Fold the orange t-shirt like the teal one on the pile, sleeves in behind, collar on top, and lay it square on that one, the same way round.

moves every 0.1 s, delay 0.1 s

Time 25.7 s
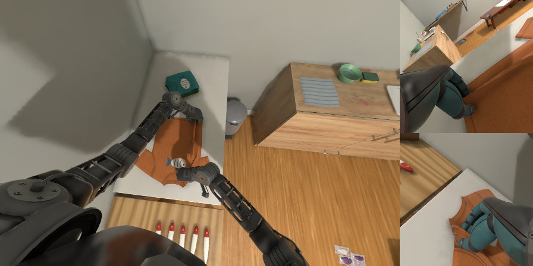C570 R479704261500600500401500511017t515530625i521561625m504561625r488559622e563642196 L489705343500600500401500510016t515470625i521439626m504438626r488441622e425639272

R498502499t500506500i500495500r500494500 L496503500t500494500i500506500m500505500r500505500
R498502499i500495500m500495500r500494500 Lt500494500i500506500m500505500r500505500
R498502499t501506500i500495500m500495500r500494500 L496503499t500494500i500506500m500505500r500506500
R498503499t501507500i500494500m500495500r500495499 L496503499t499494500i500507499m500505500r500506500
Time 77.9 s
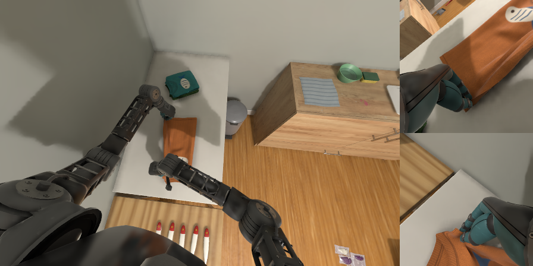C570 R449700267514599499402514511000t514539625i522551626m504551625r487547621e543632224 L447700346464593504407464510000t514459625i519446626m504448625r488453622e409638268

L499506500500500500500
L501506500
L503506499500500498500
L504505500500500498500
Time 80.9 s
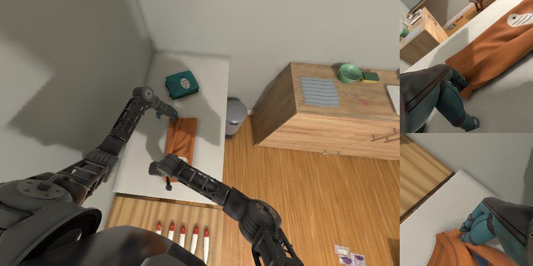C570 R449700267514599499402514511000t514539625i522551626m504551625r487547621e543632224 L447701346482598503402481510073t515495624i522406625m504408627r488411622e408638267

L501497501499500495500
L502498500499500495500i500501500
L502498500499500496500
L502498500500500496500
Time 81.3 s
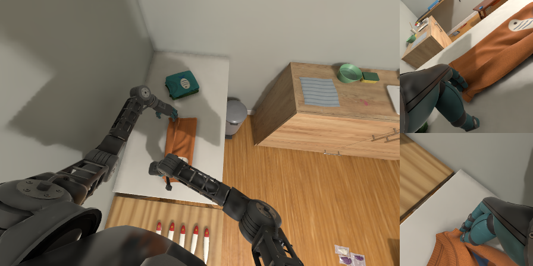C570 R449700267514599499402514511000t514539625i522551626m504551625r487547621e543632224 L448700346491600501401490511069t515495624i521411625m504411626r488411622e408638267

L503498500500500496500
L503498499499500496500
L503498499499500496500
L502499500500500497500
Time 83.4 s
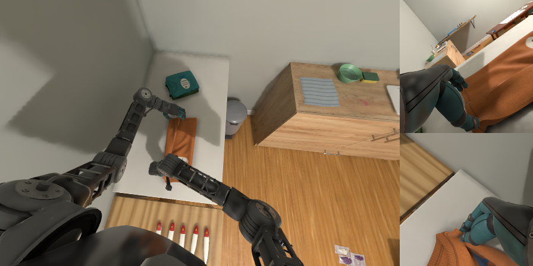C570 R449700267514599499402514511000t514539625i522551626m504551625r487547621e543632224 L463698344519598498402520511069t515495624i521411625m504411626r488411622e416640266

L502510500500500499500
L501510500
L500509500
hold
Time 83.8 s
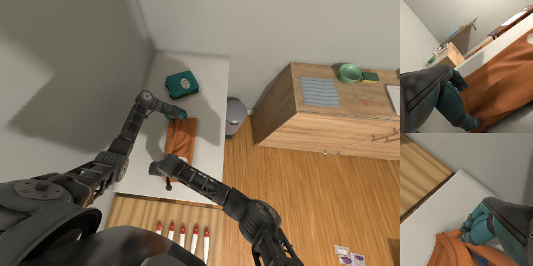C570 R449700267514599499402514511000t514539625i522551626m504551625r487547621e543632224 L464702344522597498403522511069t515495624i521411625m504411626r488411622e417640267

L499504499
L500504498
Lt498502500
hold
L498504499
L496504499
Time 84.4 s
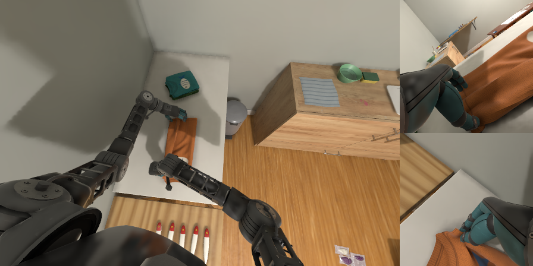C570 R449700267514599499402514511000t514539625i522551626m504551625r487547621e543632224 L464703344521598498403522510068t516494624i521411625m504411626r488411622e417640267

L494504499t498503501
L493503499
L492503500
L491504500t499507500
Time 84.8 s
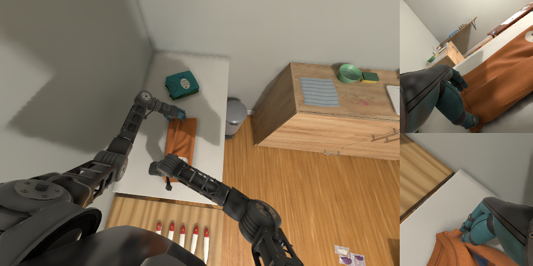C570 R449700267514599499402514511000t514539625i522551626m504551625r487547621e543632224 L462702344522598498403522510065t514491625i521411625m504411626r488411622e416640267

L491504500t499508499
L491504499
L491504499t500509499
L490504500
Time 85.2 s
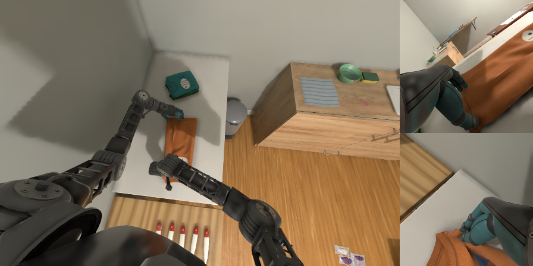C570 R449700267514599499402514511000t514539625i522551626m504551625r487547621e543632224 L459702345522598498403522511067t514493625i521411625m504411626r488411622e415639267

L490503500
L491503499
L492504499t501506499
L492504499
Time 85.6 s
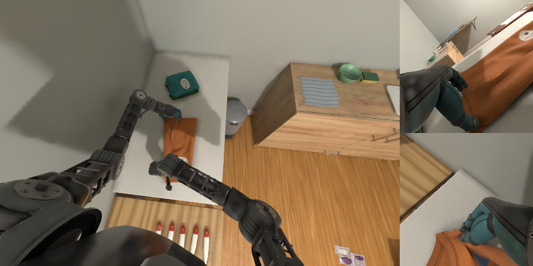C570 R449700267514599499402514511000t514539625i522551626m504551625r487547621e543632224 L455702346522598498403522510069t514496624i521411625m504411626r488411622e414639268

L493503499
L494503499
hold
Lt500505500
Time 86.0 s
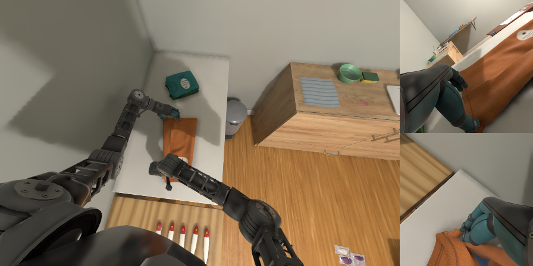C570 R449700267514599499402514511000t514539625i522551626m504551625r487547621e543632224 L453702346522598498403522511070t515496624i521411625m504411626r488411622e413639268

Lt500504500
hold
Lt500504500
L497504498t500504500
L497504499500500501500
L496504499500500502500t499504500
L496504498500500503500
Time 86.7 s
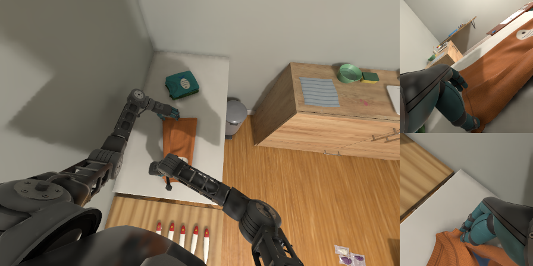C570 R449700267514599499402514511000t514539625i522551626m504551625r487547621e543632224 L453702346520598499403520511069t516495624i521411625m504411626r488411622e412638268

L496505498500500503500
L497505498500500503500
L498505499500500505500
L499506498500500506500
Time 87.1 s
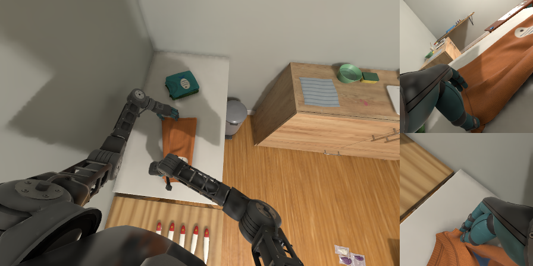C570 R449700267514599499402514511000t514539625i522551626m504551625r487547621e543632224 L451703346515599499402515510069t515495625i521411625m504411626r488411622e412639268

L500506498500500506500
L500506498500500506500
L500506499500501506500
L499506498500500505500
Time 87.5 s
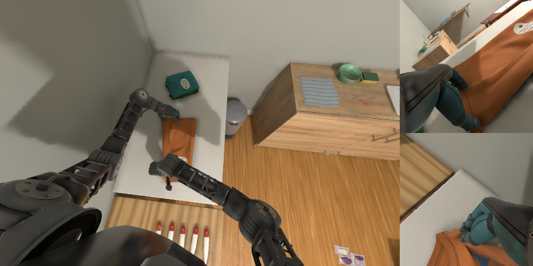C570 R449700267514599499402514511000t514539625i522551626m504551625r487547621e543632224 L452704346505600500401505510069t515495625i521411625m504411626r488411622e412639268

L499505498
L499504498500500500500
hold
Lt499503499m500501499
Lt499498500i500506500m500505499r500505500
L500504498t500496500
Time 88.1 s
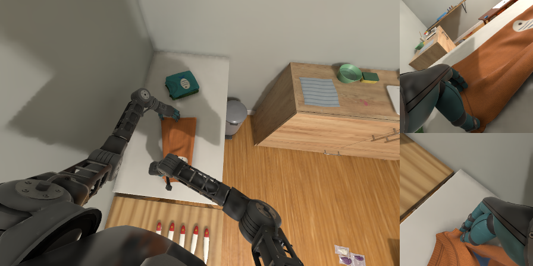C570 R449700267514599499402514511000t514539625i522551626m504551625r487547621e543632224 L452704346502600500401502511070t515496624i521411625m504411626r488411622e411639268

Lt500495500i500506500m500505500r500505500
L502504498t500494500i500505500m500505500r500505500
L503504498t500494500i500505500m500505500r500505500
L504503498t500494500i500505500m500505500r500505500
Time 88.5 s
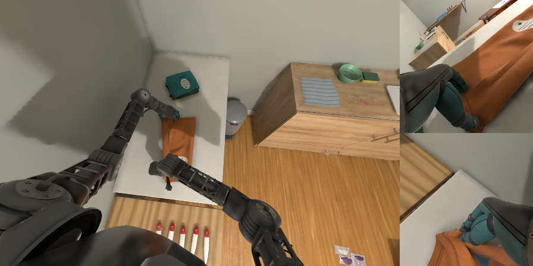C570 R449700267514599499402514511000t514539625i522551626m504551625r487547621e543632224 L452705346501600500401501510061t515494624i521418625m504417625r488417622e412639268

L504503497t500493500i500505500m500505500r500505500
L503503498500500500500i500505500m500505500r500505500
L503503498t500494500i500505500m500504500r500505500
L503503498t500494500i500504500m500504500r500505500
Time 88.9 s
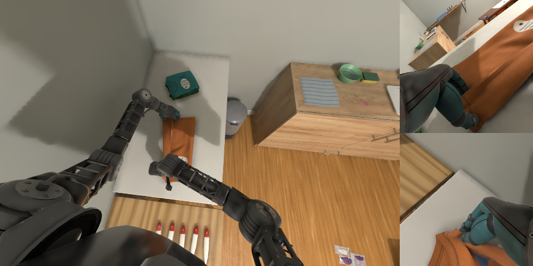C570 R449700267514599499402514511000t514539625i522551626m504551625r487547621e543632224 L453705346501600500401501510050t515489624i521425625m504423625r488423622e412639267

Li500504500m500504500r500505500
L502503498t500495500i500504500m500504500r500505500
L503503498t500495500i500504500m500504500r500505500
L503503498t500495500i500504500m500504500r500505500
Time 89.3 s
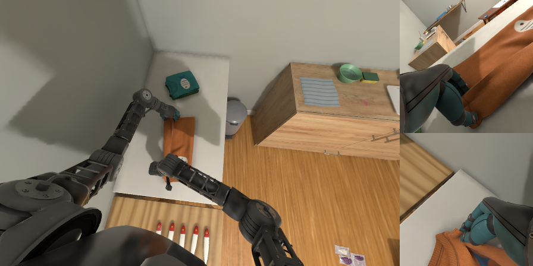C570 R449700267514599499402514511000t514539625i522551626m504551625r487547621e543632224 L454705346501600501401501510041t515485624i521429625m504428625r488429622e412639267

L503503498i500504500m500504500r500505500
Lt500495500i500504500m500504500r500505500
L502503498i500504500m500504500r500505500
L503503498499501501500t500495500i500505500m500504500r500505500
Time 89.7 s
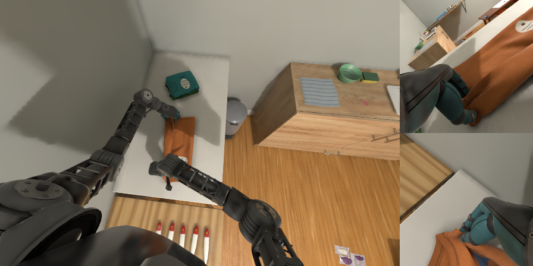C570 R449700267514599499402514511000t514539625i522551626m504551625r487547621e543632224 L455705346501600501401501510033t515482624i521434625m504433625r488436622e413639267

L503503498i500505500m500504500r500505500
L502503499500500500500t500496500i500504500m500504500r500505500
L502503498t500496501i500505500m500504501r500505500
L502503498t500496501i500505500m500504501r500505500
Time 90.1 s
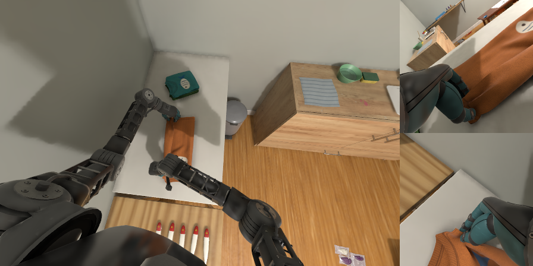C570 R449700267514599499402514511000t514539625i522551626m504551625r487547621e543632224 L456705346501600500401501511023t515477624i521440625m504438625r488442622e413639268

L502503498t500495500i500505500m500504500r500505500
L502503498t500493500i500505500m500505500r500505500
L502503498t500493500i500505500m500505500r500505500
L503503498t500494500i500506500m500505500r500505500
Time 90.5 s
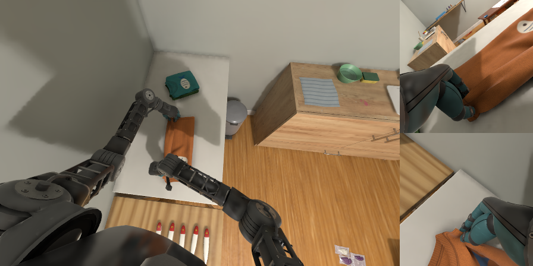C570 R449700267514599499402514511000t514539625i522551626m504551625r487547621e543632224 L456705346501600501401501511015t515474624i521444626m504442625r488447622e414639267

L502503498500500501500t500493500i500506499m500505500
Lt500493500i500506499m500505500
L501504498t500497500m500506500
Lt501489497i500505498m500503498
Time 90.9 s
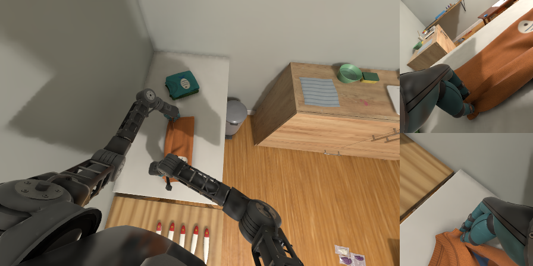C570 R449700267514599499402514511000t514539625i522551626m504551625r487547621e543632224 L457704346500600501401500511005t515469625i521450626m504448626r488453622e414639267

Lt502475492i499512495m501506496
Lt504464485i498517491m501509494
Lt504461483i497519491m501511495
hold
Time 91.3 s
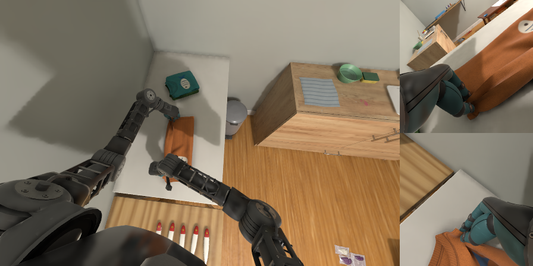C570 R449700267514599499402514511000t514539625i522551626m504551625r487547621e543632224 L457704346500600501401500511002t515468625i522452625m504450625r488453622e414639267

hold
Li497521490
hold
Lm502511494
Lt504462483
hold
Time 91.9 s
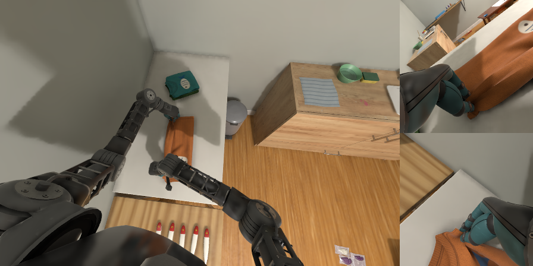C570 R449700267514599499402514511000t514539625i522551626m504551625r487547621e543632224 L457704346500600501401500511001t515467625i522451625m504450626r488453622e414639267

hold
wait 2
R503497499 L502500497499500499500
R505493498 L504496497499500498500
R507491498500500499500 L506493498499500497500
